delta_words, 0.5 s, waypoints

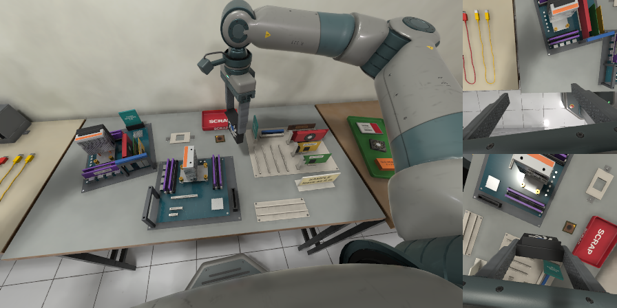R 15 377 436, 0 100 1, -37 0 93, 85. L -555 259 190, 0 100 0, 97 0 23, 128. Base. Head -12 52. Camera 565, 0 79 62, 100 0 0

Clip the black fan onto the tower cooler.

R left 101 down 26 near 85 cw 12 close 11 L right 0 tipaway 0 B500500500
